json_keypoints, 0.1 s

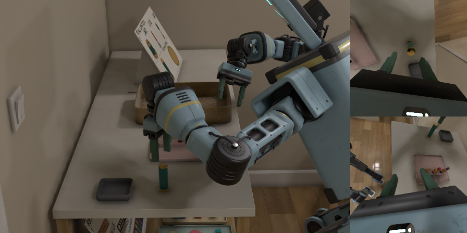R 380 121 145, -26 71 -66, 71 60 37, 60. L 359 516 122, 0 0 -100, -17 99 1, 60. Base. Camera -614 1663 917, 57 -71 -41, -79 -61 -3
{"right": {"points": [411.7, 35.7, 223.9, 352.0, 96.4, 130.3, 408.6, 144.9, 160.0]}, "left": {"points": [359.4, 515.5, 241.8, 352.1, 555.4, 122.0, 365.5, 476.8, 121.5]}, "base": [0.0, 0.0, 0.000]}

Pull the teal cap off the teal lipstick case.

{"right": {"points": [402.9, 41.6, 207.9, 342.6, 116.4, 125.6, 406.0, 156.3, 154.5]}, "left": {"points": [359.3, 515.3, 241.6, 352.1, 555.3, 121.9, 365.5, 476.7, 121.4]}, "base": [0.1, -0.2, 0.000]}
